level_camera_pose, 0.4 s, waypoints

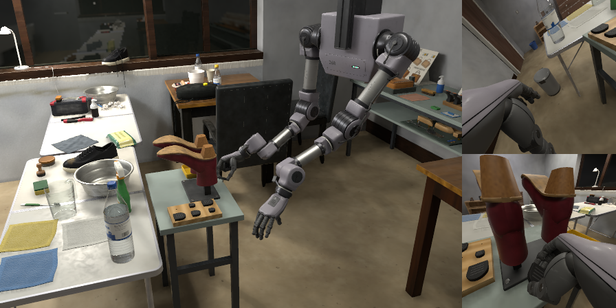R -54 885 1725, -29 82 -50, -88 -2 48, 31, tips 16 23 124, 22 69 126, 5 70 125, -12 43 56, -28 40 51. L 119 889 1308, 0 100 0, 80 0 60, 96, tips 15 12 123, 26 -105 124, 5 -106 125, -16 -106 122, -40 -102 103. Base. Camera 958, -1 41 91, 100 2 0
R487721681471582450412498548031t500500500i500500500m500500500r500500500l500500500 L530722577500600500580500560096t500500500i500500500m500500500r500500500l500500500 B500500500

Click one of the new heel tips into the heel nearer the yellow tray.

R485700685479590462405489528016t505546478i498475491m500477490r500499501
